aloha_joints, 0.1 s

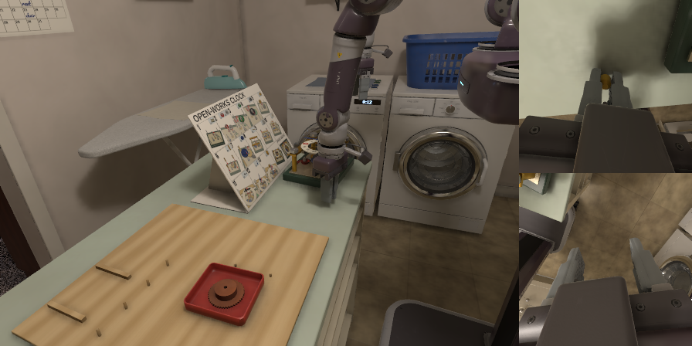R joints 17 31 28 95 0 26 -54, 433 -304 211, 0 0 -100, 60 -80 0, 60. L joints -12 49 52 69 0 10 -3, 409 117 30, 1 0 -100, -26 -96 0, 14. Torso joints 851. Base. Camera 208 851 478, 44 -78 -44, -88 -46 -6
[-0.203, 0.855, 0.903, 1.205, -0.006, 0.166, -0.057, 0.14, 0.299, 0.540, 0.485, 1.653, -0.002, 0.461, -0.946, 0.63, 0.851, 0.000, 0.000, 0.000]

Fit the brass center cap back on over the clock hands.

[-0.220, 0.708, 0.899, 1.304, -0.006, 0.219, -0.064, 0.00, 0.299, 0.540, 0.485, 1.655, -0.001, 0.460, -0.946, 0.63, 0.851, 0.000, 0.000, 0.000]
